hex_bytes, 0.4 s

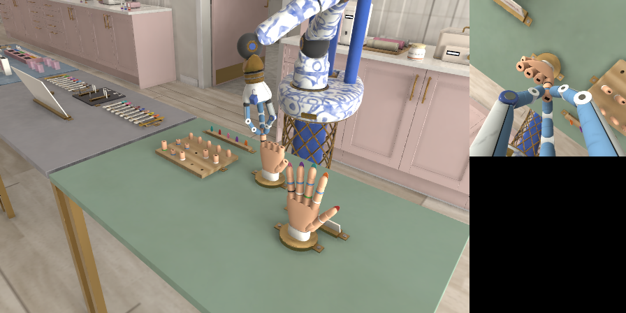R 93 454 987, 18 97 -15, -77 24 60, 11, tips 0 -14 146, 11 6 146, -13 7 146. Base. Camera 622, 1 49 87, 100 -2 0

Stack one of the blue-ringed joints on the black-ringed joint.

7FF803815800800800F1180D7348668EB87B88F6FE89189A800800800
